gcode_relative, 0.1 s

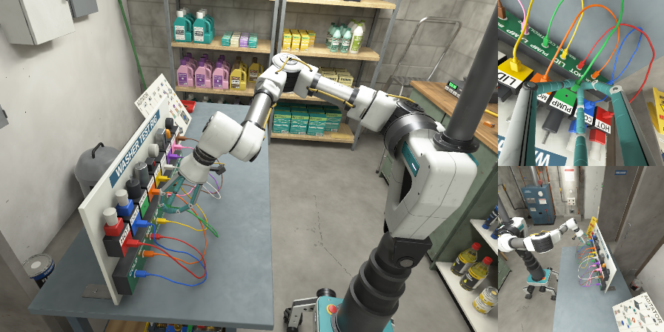R 684 82 205, 50 10 -86, -20 98 0, 5, tips 0 -20 197, 3 1 199, -4 1 199. Base. Camera 395 642 783, 10 -81 -57, -99 -16 6

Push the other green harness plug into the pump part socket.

G91 G1 X2.6 Y-0.5 Z0.3 A0.0 B0.0 C0.0 S43.7
